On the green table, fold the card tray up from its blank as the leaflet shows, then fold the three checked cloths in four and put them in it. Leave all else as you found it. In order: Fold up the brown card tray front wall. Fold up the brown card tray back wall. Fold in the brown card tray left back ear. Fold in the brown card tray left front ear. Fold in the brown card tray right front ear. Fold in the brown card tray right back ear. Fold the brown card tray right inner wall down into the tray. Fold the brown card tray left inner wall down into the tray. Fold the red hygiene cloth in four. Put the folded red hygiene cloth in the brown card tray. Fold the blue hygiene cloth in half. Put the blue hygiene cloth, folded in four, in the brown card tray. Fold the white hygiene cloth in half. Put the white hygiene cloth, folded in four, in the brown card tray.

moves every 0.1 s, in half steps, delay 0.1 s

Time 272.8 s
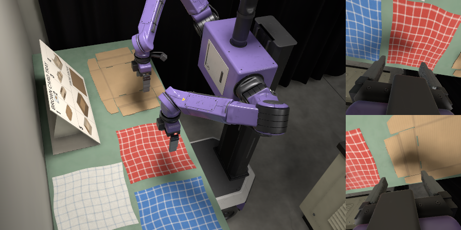C549 R482763525500600500467500595094e509662590 L511760446500600500467500595094e580678407

hold
R489500508500494500500 L493500517500504502500
R475500521500488500500 L480500546501512504500
R459500534500480500500 L468500571503518506500
R452502541500476498500 L462500586503522506497e438486531
R449502544500474498500 L461500590503522508500e437492534
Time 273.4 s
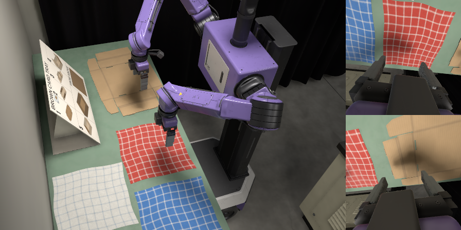C549 R478762528500600500460500592094e507664593 L507760454498600501474499597091e575676410

R451502543500474500500 L461502590503524508500
R449502544500472500500 L460502592505526507500
R447502546500470500500 L458502597506528509500
R443502547500468500500e481536542 L455504603506530509500e431502547
R441504547500466500500 L454504608506530511497e429508549
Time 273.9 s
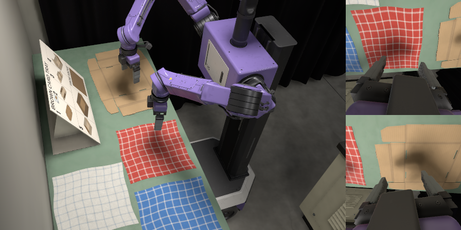C549 R467763538501600500441501581094e504670602 L498761474493600504493496600091e561674419

R441506547500464500500 L452504610506532511500e430514551
R442506549500462500500 L450506610506534511500e432518555
R442506549500460498500 L451508612506536511500e433522559
R442508549500458498500 L451508614506538513497e436526560
R441510547500458500500 L449510615506540513500e437532560
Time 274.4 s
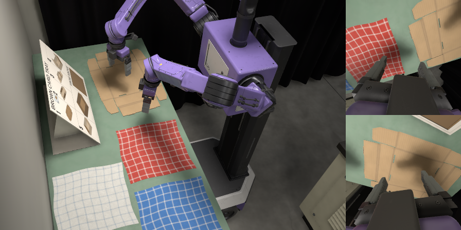C549 R454764548502600499421502561094e500678610 L488762498488599509519493598085e545676431

R443512545500456500500 L451512612506540513500e439538559
R445514542500454500500 L452514610506542513500
R448514540500454500500 L454516608509542515497
R452516537500454500500 L457518603509542515500
R455516534500454500500 L458518597509542515500e458552552
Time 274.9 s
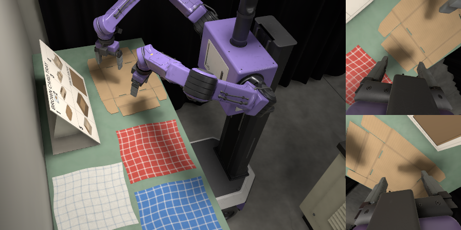C549 R441767557503600500405503531094e496686614 L477765522483597518548492587082e532684444

R461520529500454500500 L461520590507540515500e462556549
R464520525500456500500 L464520584506540513497
R469522520500458498500 L467522577506538513500
R473520517500458498500 L470522570506538513500
R476522514500460500500 L473522564506536513500
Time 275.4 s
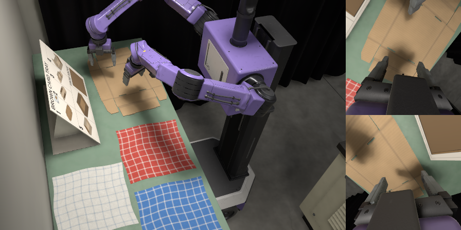C549 R433771563504600501400505497094e493692614 L469770540482594528573494568079e524696456

R479522510500462500500 L476522557506534513500
R483522507500464500500 L478522551506532511500e487552529
R487520504500466500500 L480524546504530509497e491552528
R490520502498470500500 L481524540504526509500
R492522499498474500500 L484526535503520508500
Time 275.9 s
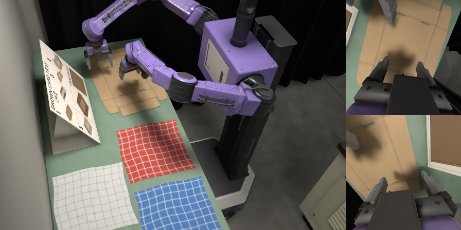C549 R429776565505600502405505469094e490697613 L464775552483592536588498548076e520707464

R494530499500482500500 L487534531503514506500
R496544499500490500500e489524494 L490546526
R496558499e487532494 L489556520
R496570499 L491562520
R498558498 L495552515
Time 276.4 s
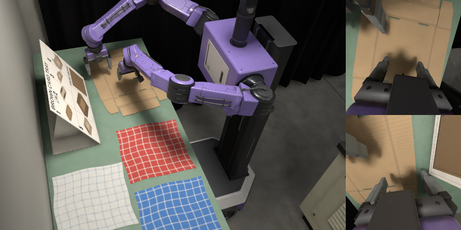C549 R428785565505600502409505459094e488701612 L461784558483591539591500541076e519715471

R500534498 L497530509
hold
L500500498
hold
hold
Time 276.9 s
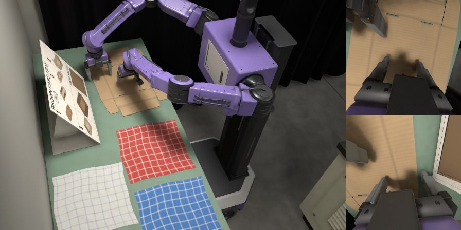C549 R428791565505600502409505459094e487705611 L461790560483591539591500541076e520719474

hold
R500500500 L500502500
L500504500
L500506500
L500506500
L500506500
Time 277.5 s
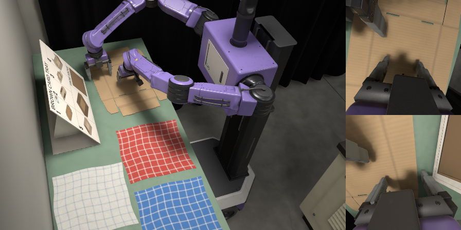C549 R427791565505600502409505459094e487705611 L461790560483591539591500541076e520720474

L502506500
L502506500
hold
L500504500
L500506500
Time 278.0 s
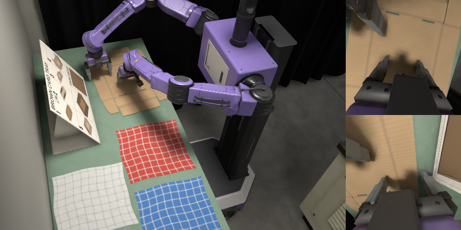C549 R427791565505600502409505459094e487705611 L461792560483591539591500541076e520720474

L500506500
L500506500
L500506500
hold
L500508500
L500510500
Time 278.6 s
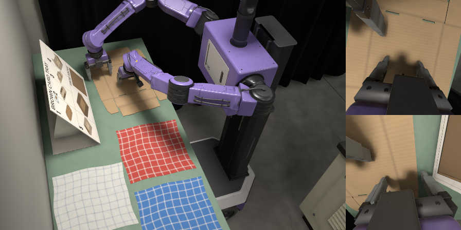C549 R428791565505600502409505459094e487705611 L461792560482590539591500541076e520721474

L500512500
L500514500
L500500500
hold
hold
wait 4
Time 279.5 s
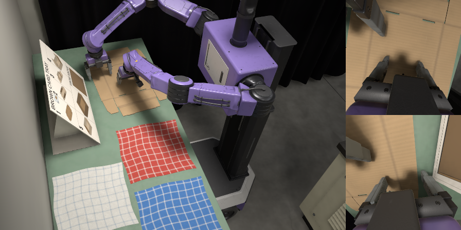C549 R427791565505600502409505459094e487705611 L461792560483591539591500541076e520721474

R500502500
hold
R500504500
hold
R500504500
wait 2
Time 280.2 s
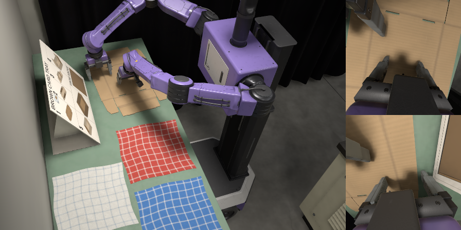C549 R427792565505600502409505459094e487705611 L461792560483591539591500541076e520721474

R500502500
R500504500
hold
R502504500
hold
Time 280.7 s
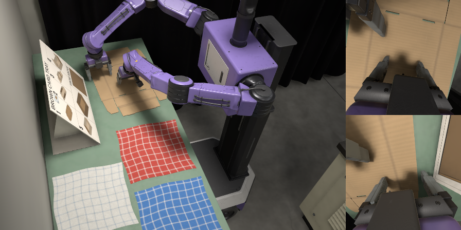C549 R427792565505600502409505459094e487705610 L461792560483591539591500541076e520721474

R502504500
hold
R500504500
hold
R500502500
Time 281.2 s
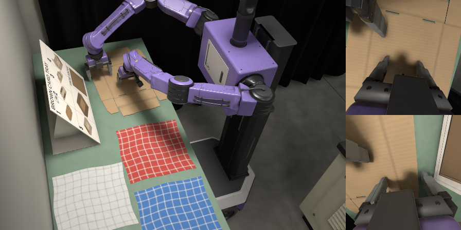C549 R427793565505600502409505459094e487705610 L461792560483591539591500541076e520721474

R500502500
R500504500
hold
hold
R500502500
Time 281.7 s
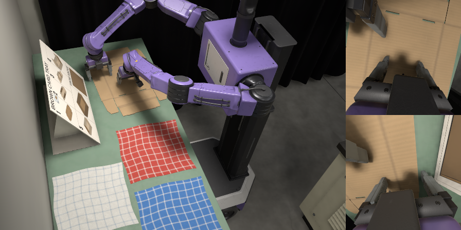C549 R427794565505600502409505459094e486706610 L461792560483591539591500541076e520721474

hold
R500504500
hold
R500504498
hold
R500500500
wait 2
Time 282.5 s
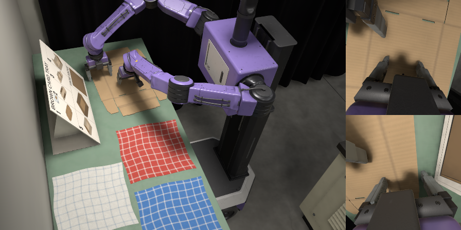C549 R427794565504600502409505460094e486706610 L461792560483591539591500541076e520721474

hold
hold
hold
L500502500
L500504500
L500506500
L500508500
L500510500
L500512500
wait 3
R500502500
hold
hold
R500500502
hold
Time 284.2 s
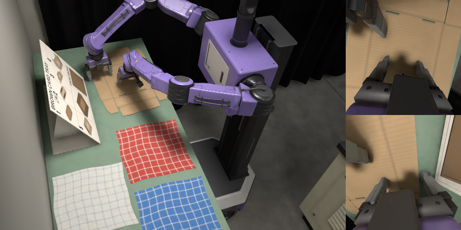C549 R428794565504600502409505459094e486706610 L461792560482590539591500541076e520721474

R502500502
hold
hold
R500502500
R500502502
R500502502
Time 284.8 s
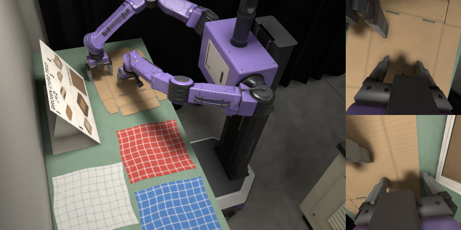C549 R428794565504600502409505459094e487706611 L461792560482590539591500541076e520721474

R500502502
hold
R500502500
R502500502
hold
hold
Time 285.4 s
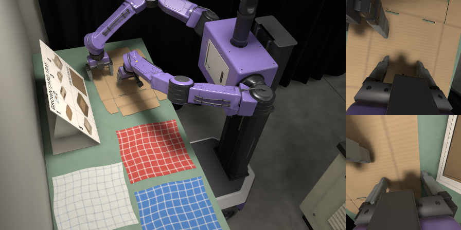C549 R429794565504600502409505459094e487705611 L461792560482590539591500541076e520721474

hold
R500502502
hold
R502502502
hold
R498502500 L498500500500500500500
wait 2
R500500500 L500502500
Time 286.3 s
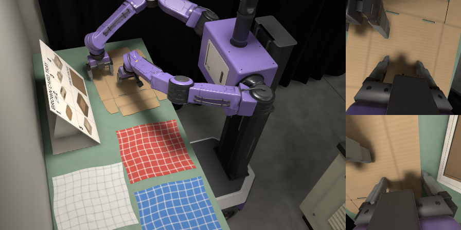C549 R429794565504600502409505459094e487705612 L461792560482590539591500541076e520721474

hold
hold
L500504500
L500506500
L500510500
L500512500
L500514500
L500516500
hold
R502502502 L500518500
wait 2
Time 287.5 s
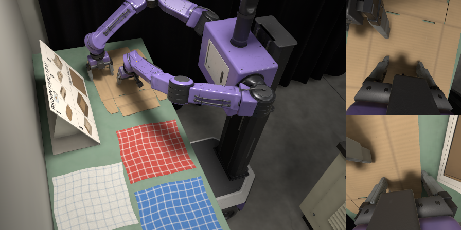C549 R429794565504600502409504460094e487705612 L461792560482590539591500541076e520721474

hold
R503498504
R505496503
R505492503
R505490503
R505488503
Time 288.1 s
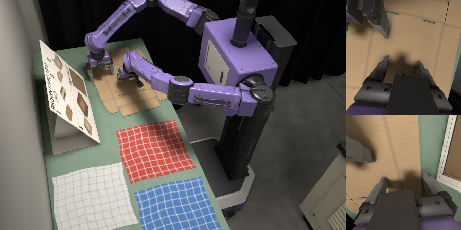C549 R429793566504600502409504460094e488705612 L461792560482590540591500541076e520721474

R505486503
R507486503
R507486503
R505486503
R500490502
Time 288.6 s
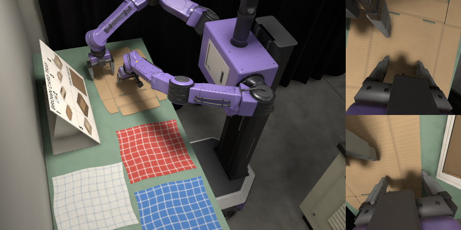C549 R431790566504600502409504460094e489703613 L461792560482590540591500541076e520721474

R500494502
hold
hold
hold
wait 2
R496504501
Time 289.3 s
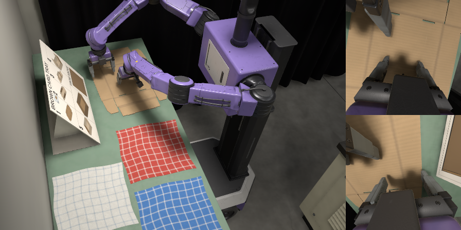C549 R431788566504600502409505459094e489702614 L461792560482590540591500541076e520721474

R494504501
hold
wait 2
R491506497
R487508494
R484512493
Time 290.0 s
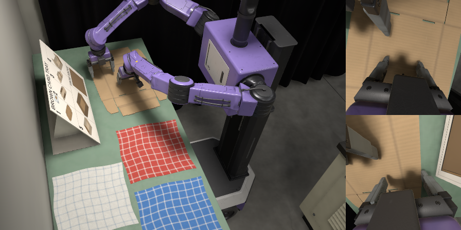C549 R430789566504600502409505459094e489703614 L461792560482590540591500541076e520721474

R485516495 L500520500
R489522496
R492524499
R496524499
R496522501 L500522500
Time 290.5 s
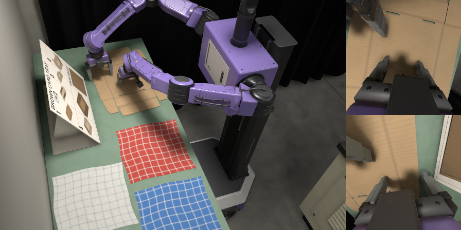C549 R428792565505600502409505459094e487704611 L461792560482590540591500541076e520721474

hold
hold
hold
R500504502
R503504504
hold
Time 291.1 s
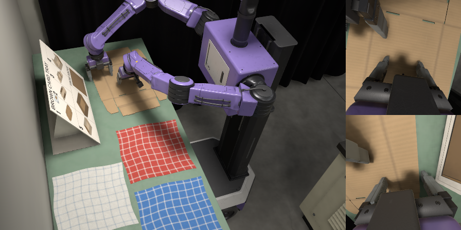C549 R428794565504600502409505459094e487705610 L461792560482590540591500541076e520721474

R503504504
R505504503
R505504503
R505504503
R505504503502500498500
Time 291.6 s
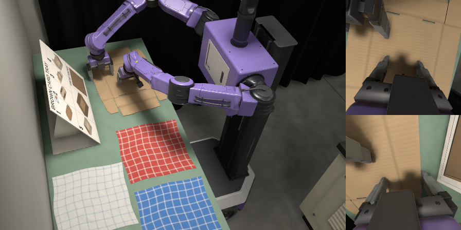C549 R429794565504600502409504459094e487705611 L461792560482590540591500541076e520721474

hold
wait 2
R505502503
R503500504
R503498504
R503498504
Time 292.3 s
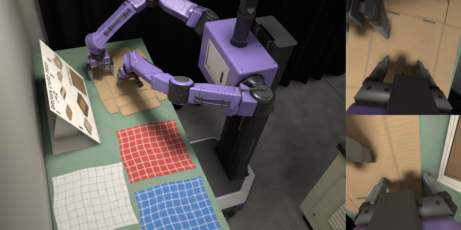C549 R430794566504600502409504460094e487704612 L461792560482590540591500541076e520721474

R503498504
hold
hold
hold
R503500504
